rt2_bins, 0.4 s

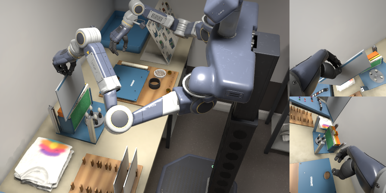R 533 -183 1083, 0 0 -100, 66 75 0, 27, tips 15 25 125, 24 67 125, 6 68 125, -10 40 66, -22 39 60. L 611 192 1238, 5 0 -100, -100 0 -5, 0, tips 14 -40 124, 23 -54 125, 6 -53 125, -10 -43 56, -22 -41 51. Base. Camera 54 992 2055, 20 -67 -72, -96 -28 0

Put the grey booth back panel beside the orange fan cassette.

0 128 128 128 128 128 128 183 128 128 128 128 128 128 128 128 128 128 128 128 128 128 128 184 80 121 128 128 126 255 128 128 128 128 128 128 128 128 128 128 128 128 128 128 128 128 128 128
